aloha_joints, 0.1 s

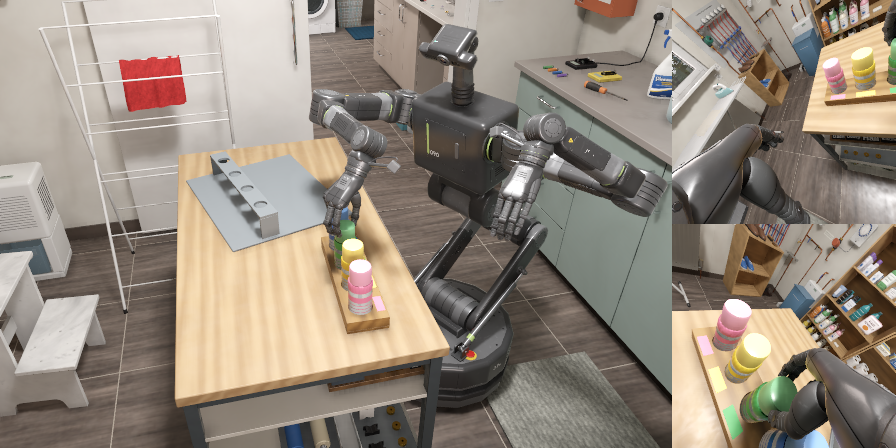R joints 112 6 -91 81 -112 80 -106, 570 79 153, 1 3 -100, 100 7 1, 44, tips 14 17 124, 23 76 125, 6 76 125, -10 43 56, -22 41 51. L joints 90 92 -39 129 88 -99 48, 349 396 234, 0 0 -100, -97 -25 0, 96, tips 15 12 123, 21 -106 124, 4 -106 125, -13 -107 122, -28 -104 102. Torso joints 197. Base. Camera 1332 979 950, -52 -65 -55, -77 64 -2
[1.562, 1.614, -0.685, 2.251, 1.539, -1.719, 0.842, 1.00, 0.015, 0.012, 0.123, 0.021, -0.106, 0.124, 0.004, -0.106, 0.125, -0.013, -0.107, 0.122, -0.028, -0.104, 0.102, 1.958, 0.108, -1.585, 1.415, -1.948, 1.389, -1.846, 0.46, 0.014, 0.017, 0.124, 0.023, 0.076, 0.125, 0.006, 0.076, 0.125, -0.010, 0.043, 0.056, -0.022, 0.041, 0.051, 0.197, 0.000, 0.000, 0.000]

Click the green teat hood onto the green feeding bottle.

[1.561, 1.611, -0.686, 2.248, 1.537, -1.720, 0.841, 1.00, 0.015, 0.012, 0.123, 0.021, -0.106, 0.124, 0.004, -0.106, 0.125, -0.013, -0.107, 0.122, -0.028, -0.104, 0.102, 1.938, 0.107, -1.602, 1.418, -1.963, 1.374, -1.836, 0.30, 0.020, 0.066, 0.103, 0.021, 0.049, 0.118, 0.005, 0.051, 0.116, -0.010, 0.043, 0.055, -0.021, 0.041, 0.052, 0.196, 0.000, 0.000, 0.000]
